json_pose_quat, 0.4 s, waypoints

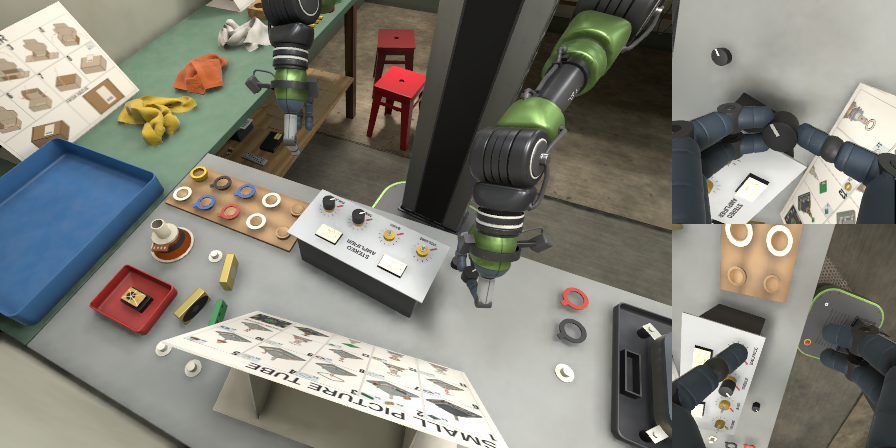R 432 -190 226, 0 0 -100, -91 -43 0, 60, tips 0 -39 138, 12 38 139, -12 37 139. L 506 210 148, -4 -3 -100, 87 49 -5, 16, tips 0 17 127, 12 -16 131, -12 -16 131. Base. Camera 852 185 703, -48 -34 -81, -54 84 -4
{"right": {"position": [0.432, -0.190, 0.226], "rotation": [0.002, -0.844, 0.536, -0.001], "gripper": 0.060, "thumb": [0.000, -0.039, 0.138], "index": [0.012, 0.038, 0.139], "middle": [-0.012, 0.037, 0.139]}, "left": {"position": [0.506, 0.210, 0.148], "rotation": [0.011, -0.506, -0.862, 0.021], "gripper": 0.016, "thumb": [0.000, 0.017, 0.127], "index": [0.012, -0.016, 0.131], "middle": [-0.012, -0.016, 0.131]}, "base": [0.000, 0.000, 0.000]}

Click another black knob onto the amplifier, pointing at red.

{"right": {"middle": [-0.012, 0.038, 0.139]}, "left": {"position": [0.491, 0.100, 0.160], "rotation": [0.015, -0.600, -0.800, 0.021], "gripper": 0.001, "thumb": [0.000, 0.006, 0.121], "index": [0.012, -0.005, 0.125], "middle": [-0.012, -0.005, 0.125]}}
